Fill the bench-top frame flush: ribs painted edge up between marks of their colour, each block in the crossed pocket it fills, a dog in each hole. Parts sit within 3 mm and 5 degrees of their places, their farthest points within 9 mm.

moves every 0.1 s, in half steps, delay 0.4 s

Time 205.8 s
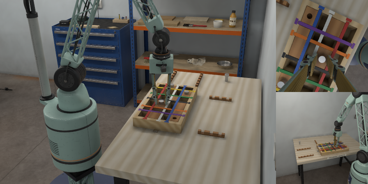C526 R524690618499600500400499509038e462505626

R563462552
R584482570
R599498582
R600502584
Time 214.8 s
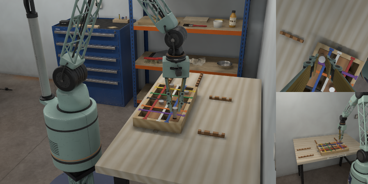C526 R537679579500600500400500509025e464507609

R500512500
R500512500
R500510500
R500510500
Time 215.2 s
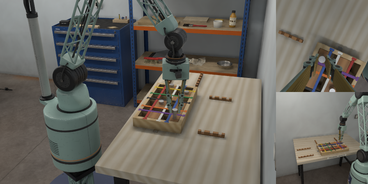C526 R537681579500600501400500509025e465508609

R500512500
R500512500
R500512500
R500510500
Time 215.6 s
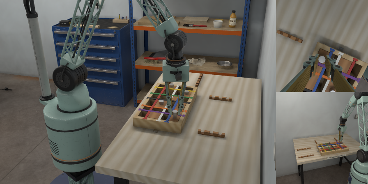C526 R537684579500600501400500509025e467509608

R500510500
R500510500
R500512500
R500510500
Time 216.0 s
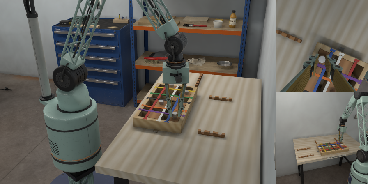C526 R537686579500600501400500509025e469510607

R500506500
hold
hold
R500500500
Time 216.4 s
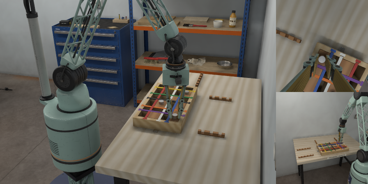C526 R537689579500600501400500509025e470511606

hold
hold
hold
R500500500500500500513
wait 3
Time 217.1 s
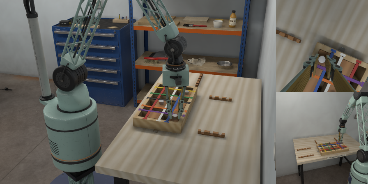C526 R537689579500600500400500509025e471511606

R500494500
R500480500
R500462500
R500446500
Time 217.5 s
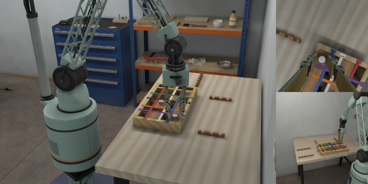C526 R537689579500600500400500509038e471511606

R500442500
R500456500
R502474499
hold
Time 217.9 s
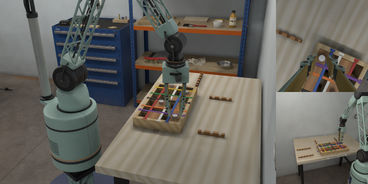C526 R537684579500600500400500509038e468509607

hold
hold
hold
hold
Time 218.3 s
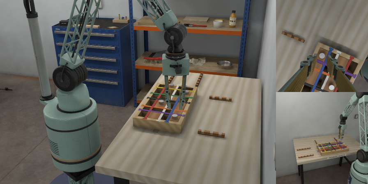C526 R537676579500600500400500509038e461506610

hold
hold
hold
hold
